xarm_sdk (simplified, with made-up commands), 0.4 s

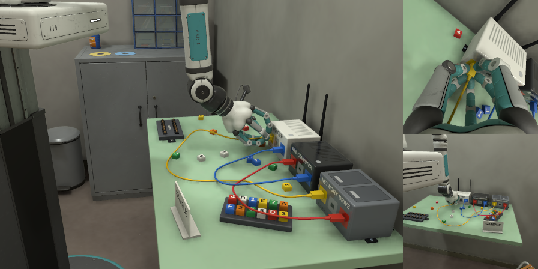R 617 273 46, 72 30 -62, 19 -95 -24, 16, tips 0 -17 146, 21 -7 144, 8 13 146, -9 12 145, -15 -4 145. Base. Camera 658 -753 472, -20 90 -39, 97 23 1
arm.set_servo_cartesian([616.8, 272.8, 45.8, -158.7, -48.0, -4.7])
arm.set_gripper_position(85)
arm.move_thumb(0.0, -16.6, 145.9)
arm.move_index(21.2, -6.9, 144.3)
arm.move_middle(8.4, 13.4, 145.9)
arm.move_ring(-9.4, 12.0, 144.5)
arm.move_little(-14.7, -3.8, 144.5)
base.move(0.0, 0.0, 0.0)

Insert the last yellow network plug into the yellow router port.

arm.set_servo_cartesian([608.8, 270.1, 50.0, -160.5, -47.1, -1.9])
arm.set_gripper_position(270)
arm.move_thumb(0.0, -32.6, 146.9)
arm.move_index(31.2, -9.9, 146.3)
arm.move_middle(18.8, 26.1, 145.8)
arm.move_ring(-18.9, 26.8, 146.3)
arm.move_little(-31.0, -10.4, 146.3)
